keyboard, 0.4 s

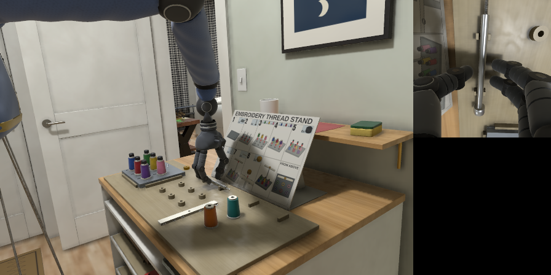R -9 372 1022, -1 100 -1, -84 -1 -55, 28, tips 0 -26 177, 15 24 178, -15 24 178. Camera 422, -2 21 98, 100 8 0

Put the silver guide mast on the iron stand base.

> f10 s1 x1
